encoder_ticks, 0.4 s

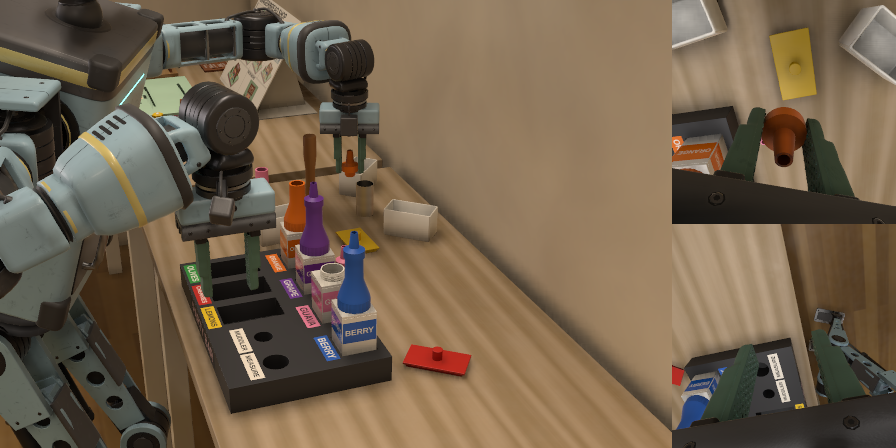R joints 104 85 -65 119 -80 108 106, 349 -433 294, 0 0 -100, -94 -35 0, 45. L joints 103 46 -84 103 87 -93 -35, 486 236 177, 1 1 -100, 100 -2 1, 31. Torso joints 471. Base. Camera 509 -1392 829, -3 90 -43, 100 3 -1
3228,3011,1313,3406,1142,3282,3252,45,3220,2577,1089,3221,3033,989,1653,31,471,0,0,2048

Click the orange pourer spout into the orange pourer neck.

3227,3012,1312,3406,1141,3281,3251,45,3266,2478,1116,3333,3093,938,1881,23,471,0,0,2048
